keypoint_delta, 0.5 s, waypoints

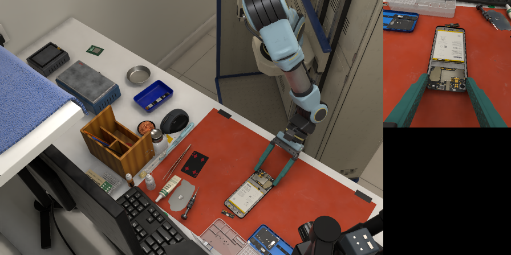R 184 1112 609, -54 65 -54, -71 -1 71, 63. Camera 1892, -4 81 58, 100 5 0

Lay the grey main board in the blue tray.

R507475507497501504504501498
